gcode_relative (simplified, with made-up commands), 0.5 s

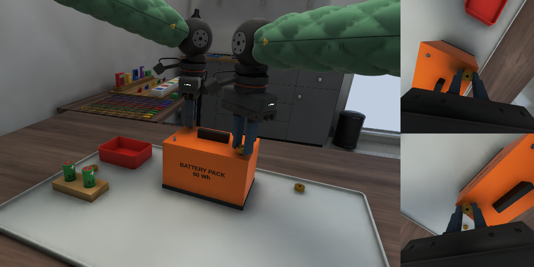R 838 -177 159, 0 0 -100, 53 85 0, 23. L 932 -12 158, 0 0 -100, 98 22 0, 23. Camera 333 -270 389, 86 33 -38, 38 -93 5

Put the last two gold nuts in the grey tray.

T1 G91 G1 X-8.6 Y-30.3 Z21.2 A-0.4 B0.0 C-6.0 S14.1
T2 G91 G1 X-27.6 Y37.3 Z16.1 A0.1 B0.0 C-19.8 S14.1
